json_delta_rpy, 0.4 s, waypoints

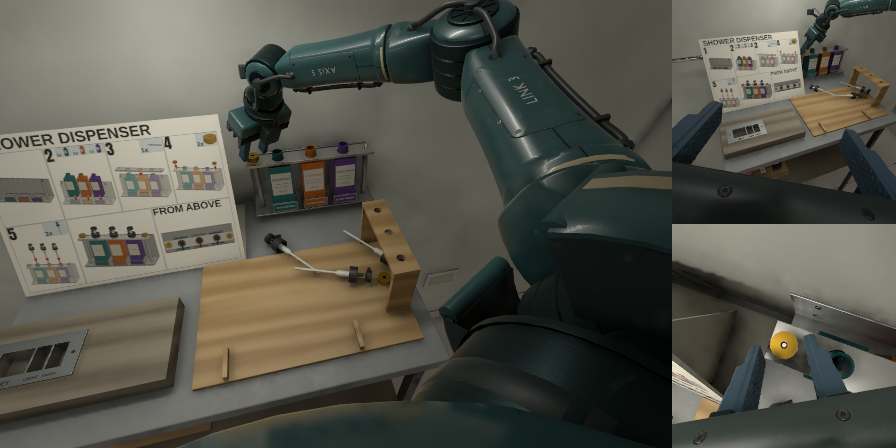R 662 -301 178, 47 5 -88, 8 -100 -2, 38. L 262 331 405, 62 -72 -32, -79 -59 -18, 110. Base. Head -40 44. Camera 93 -53 534, 55 -46 -69, -64 -77 0

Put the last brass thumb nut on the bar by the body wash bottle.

{"right": {"position": {"x": -106.9, "y": -38.3, "z": 70.5}, "rotation": {"roll": 0.0, "pitch": -2.1, "yaw": 14.1}}, "left": {"position": {"x": -0.4, "y": -0.1, "z": 0.1}}, "base": {"forward": -0.1, "left": 0.0, "turn_left": 0.0}}
